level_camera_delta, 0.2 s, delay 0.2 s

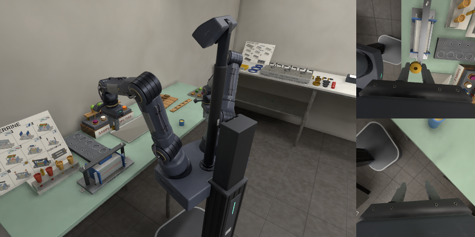R 227 805 1394, 0 100 0, -22 0 98, 50. L -306 609 942, 0 100 1, -82 0 57, 30. Base. Camera 888, 2 50 86, 100 -3 0

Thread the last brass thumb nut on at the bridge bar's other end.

R500502500500499500500 L484467472499478499470
